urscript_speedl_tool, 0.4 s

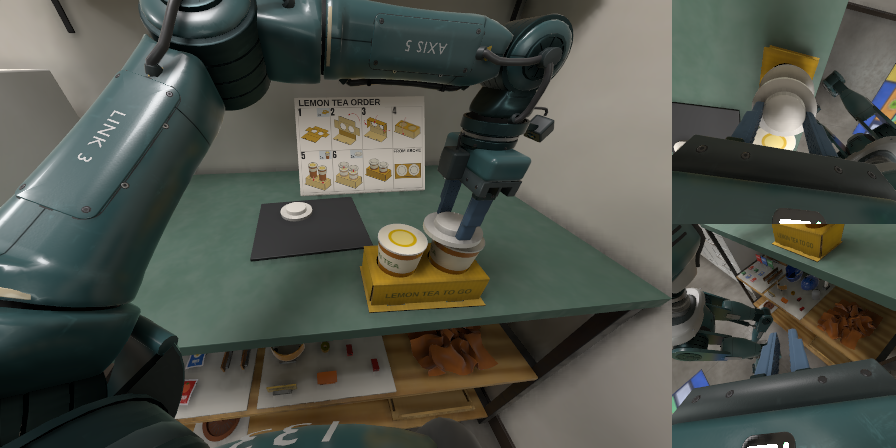R 433 280 9, -71 56 42, 51 0 86, 14. L 190 205 294, 0 100 2, 6 2 -100, 55. Base. Head 24 36. Camera 358, 0 59 81, 100 0 0

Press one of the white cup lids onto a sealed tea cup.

speedl(in_tool([0.000, 0.000, 0.000, 0.00, 0.00, 0.00]), a=5) # right
rq_move(222) # right
speedl(in_tool([0.045, 0.008, 0.023, 0.00, 0.00, 0.00]), a=5) # left
rq_move(141) # left
set_base([0.000, 0.000, 0.000])
set_head([0.00, 0.00])
